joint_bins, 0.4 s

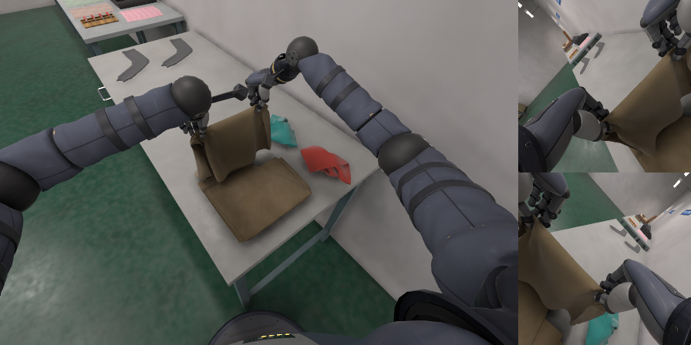R joints 64 25 -47 70 62 -66 -11, 703 -131 1034, 9 5 -99, 76 65 10, 0, tips 23 35 124, 22 52 126, 3 47 126, -13 47 122, -28 49 109. L joints 78 20 -80 93 37 -90 79, 621 41 1035, 10 3 -99, -98 -18 -10, 1, tips 13 -34 124, 21 -50 125, 3 -51 127, -13 -48 122, -27 -49 110. Torso joints 750. Base. Head -12 52. Camera 124 -16 1454, 60 -13 -79, -21 -98 0

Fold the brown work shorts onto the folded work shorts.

106 146 132 160 124 139 136 0 128 128 128 128 128 128 128 128 128 128 128 128 128 128 128 118 126 119 146 110 117 147 0 128 128 128 128 128 128 128 128 128 128 128 128 128 128 128 128 128 128 128 128 128
